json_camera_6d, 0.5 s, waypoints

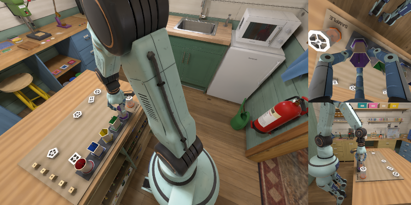R -196 34 691, 0 62 78, -41 72 -57, 41, tips 0 -29 146, 25 14 146, -24 14 146. Base. Camera 669, 0 -62 -78
{"arm": {"position": [-0.196, 0.034, 0.691], "rotation": [0.913, 0.318, -0.254, -0.407, 0.716, -0.568], "gripper": 0.041, "thumb": [0.000, -0.029, 0.146], "index": [0.025, 0.014, 0.146], "middle": [-0.024, 0.014, 0.146]}, "base": [0.000, 0.000, 0.000]}

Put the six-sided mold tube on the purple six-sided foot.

{"arm": {"position": [-0.195, 0.041, 0.701], "rotation": [0.913, 0.324, -0.248, -0.408, 0.713, -0.570], "gripper": 0.026, "thumb": [0.000, -0.020, 0.143], "index": [0.015, 0.008, 0.142], "middle": [-0.012, 0.007, 0.141]}, "base": [0.000, 0.000, 0.000]}
